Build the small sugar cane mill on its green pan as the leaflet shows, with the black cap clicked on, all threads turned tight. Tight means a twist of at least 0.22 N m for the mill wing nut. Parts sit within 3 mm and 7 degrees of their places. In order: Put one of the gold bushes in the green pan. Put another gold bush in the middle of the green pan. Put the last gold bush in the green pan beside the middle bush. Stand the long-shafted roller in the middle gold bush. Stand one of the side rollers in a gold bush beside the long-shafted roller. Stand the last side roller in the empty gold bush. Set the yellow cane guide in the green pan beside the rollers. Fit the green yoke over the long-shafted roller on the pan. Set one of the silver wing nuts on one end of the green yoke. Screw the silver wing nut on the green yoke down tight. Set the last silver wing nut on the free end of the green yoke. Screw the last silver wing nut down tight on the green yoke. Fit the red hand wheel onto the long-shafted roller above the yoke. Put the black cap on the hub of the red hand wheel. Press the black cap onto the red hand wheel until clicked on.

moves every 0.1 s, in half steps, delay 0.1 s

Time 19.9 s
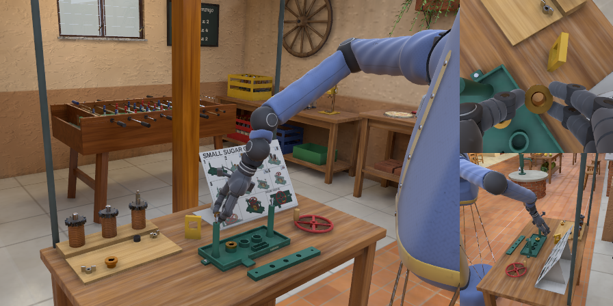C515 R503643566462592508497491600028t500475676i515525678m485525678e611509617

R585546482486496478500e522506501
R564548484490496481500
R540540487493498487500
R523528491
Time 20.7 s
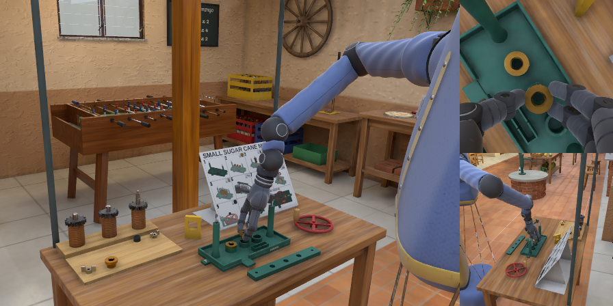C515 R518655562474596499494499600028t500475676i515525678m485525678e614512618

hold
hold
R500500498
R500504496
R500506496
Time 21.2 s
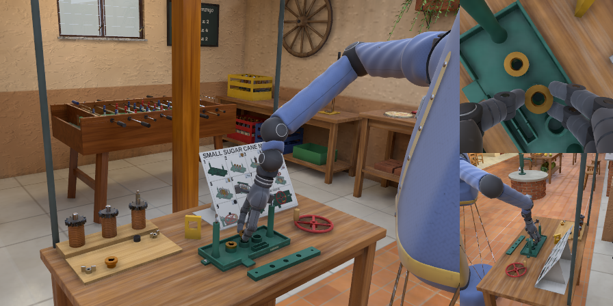C515 R518656562474597499494499600028t500475676i515525678m485525678e613512618

R498506496
R500506498
R500506498
R502506496
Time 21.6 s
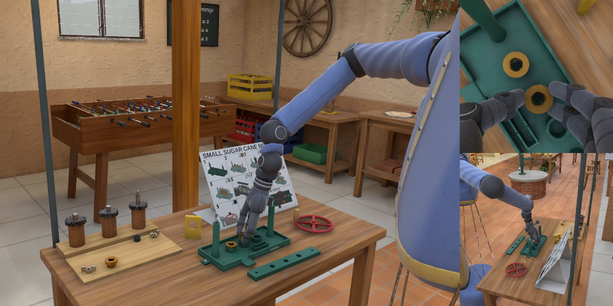C515 R518658562474597499494499600028t500475676i515525678m485525678e612513617

R502508496
R500508496
R500508498
R500506498
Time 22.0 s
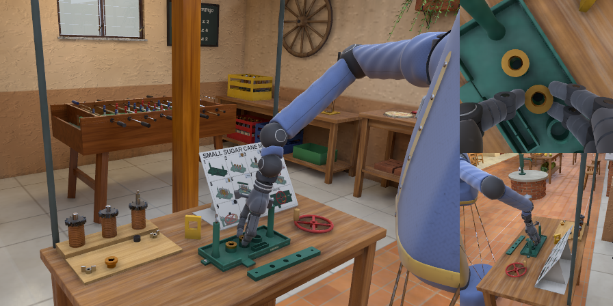C515 R518660562474597499494499600028t500475676i515525678m485525678e611514617

R500508498
R500506496
hold
hold
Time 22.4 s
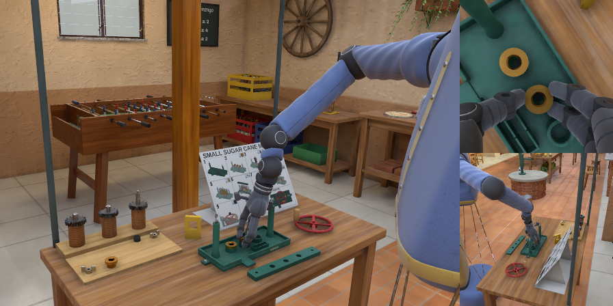C515 R518661562474597499494499600027t500475676i515525678m485525678e611515617

hold
R500496498
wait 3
R500496498
hold
hold
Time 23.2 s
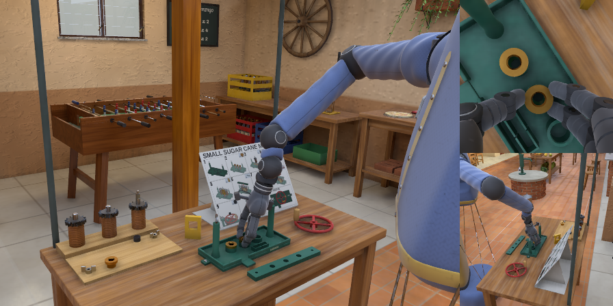C515 R518661562474597499494499600027t500475676i515525678m485525678e611515617

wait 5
Rt500510497i500492498m500491498
Rt500504499i500497499m500497499
Rt500499500i500501500m500501500
Rt500498500i500502500m500502500
Rt500497500i500503500m500503500
Rt500496500i500504500m500504500
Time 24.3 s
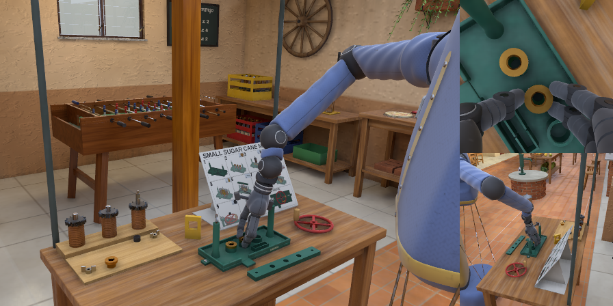C515 R518661562474597499494499600032t500473677i515527678m485527678e611515617

Rt500494500i500505500m500506500
Rm500504500
Ri500502500m500502500
hold
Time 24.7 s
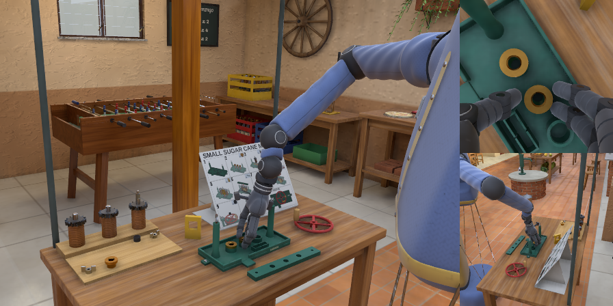C515 R518661562474597499494499600043t500467677i515532678m485532678e611515617

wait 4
R502496498
R500486496
R497472496
R480452502
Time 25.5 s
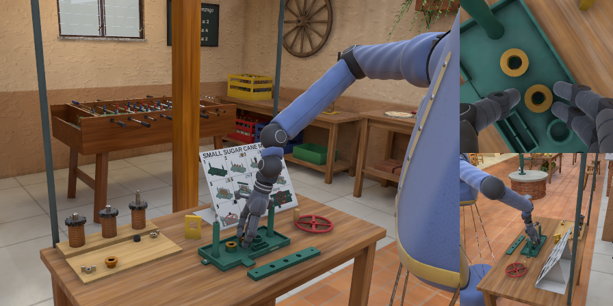C515 R517658562474596499494499600043t500467677i515532678m485532678e612514617

R461436507502500502500
R442426509505502509500
R430424510510504517500e492474499
R421430503514508522500
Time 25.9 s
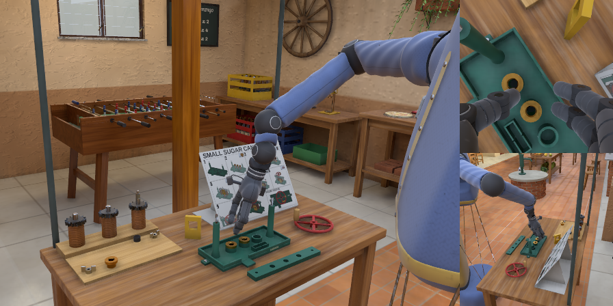C515 R505643565466594504496494600043t500467677i515532678m485532678e611508617

R414438496512508522500
R405450487510508521500
R402464480508508519500
R401478468504506517500
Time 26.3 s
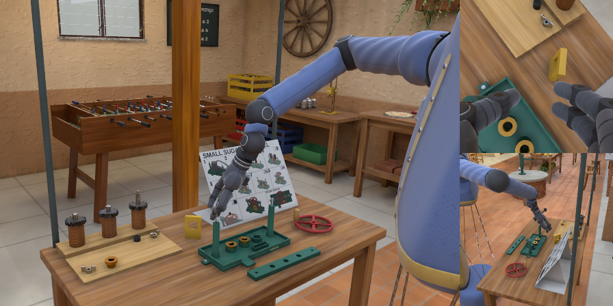C515 R487635563455589512503488599043t500467677i515532678m485532678e600507616

R400486460502506514500e416506480
R403494456499508512500e409502473
R403500452497508508500e403508470
R405506448496506502500e402516462
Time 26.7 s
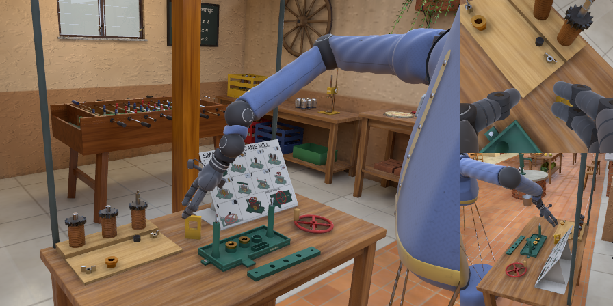C515 R466634555449585514509489599043t500467677i515532678m485532678e580507610

R406504444494506497500e396510459
R408510443493506493500e393510451
R408510441491506491500e396510445
R408510441491508487500
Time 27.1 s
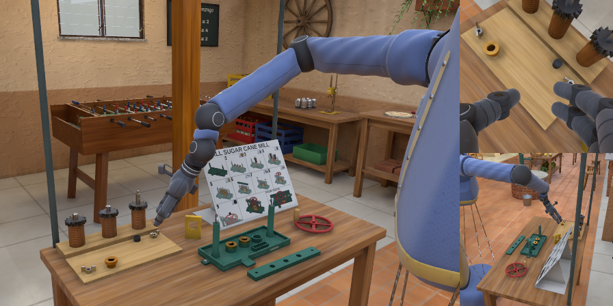C515 R446637544454588511513494599043t500467677i515532678m485532678e558509599

R409510439492508483500
R411516437490508479500
R415518439491508477500
R424524443494506479500
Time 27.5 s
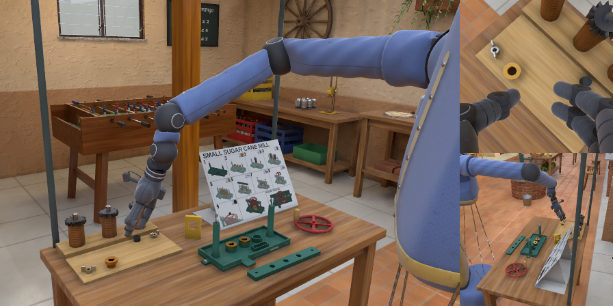C515 R427641532468594507518499598043t500467677i515532678m485532678e535512583

R438528448498504486500
R456522463499502492500
R473516477
R489508489
